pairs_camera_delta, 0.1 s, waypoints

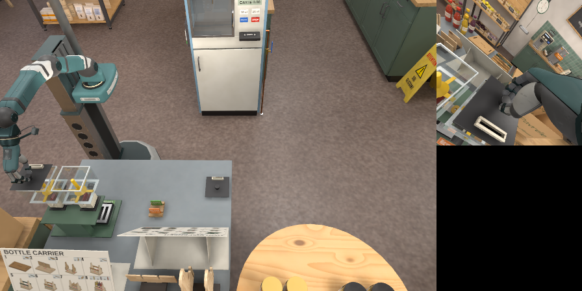R -751 119 1132, 8 64 76, -7 77 -64, 18, tips 15 30 124, 24 62 126, 6 63 125. Base. Camera 2067, -5 -64 -76

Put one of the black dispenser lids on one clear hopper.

position x=+8 y=-4 z=+6 rotation rx=+0.3 ry=+0.3 rz=-0.3 grip=-15 thumb thumb_x=+1 thumb_y=+11 thumb_z=-3 index index_x=-2 index_y=-8 index_z=-2 middle middle_x=+0 middle_y=-4 middle_z=-1 | base forward=-1 left=+0 turn_left=+0.0
